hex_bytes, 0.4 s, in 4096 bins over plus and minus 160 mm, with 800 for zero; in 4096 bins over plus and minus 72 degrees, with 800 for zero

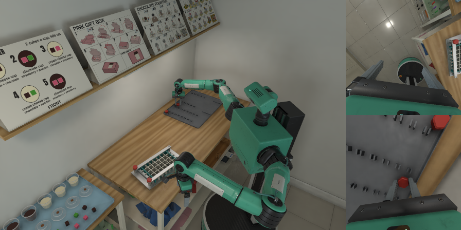R 75 1303 1967, 0 100 0, -100 0 5, 30. L 67 1009 761, 0 100 0, -25 0 97, 110. Base. Camera 1329, 1 59 81, 100 -2 0

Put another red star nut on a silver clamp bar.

84180760E8028017E4FF3800800800800800800000800800800
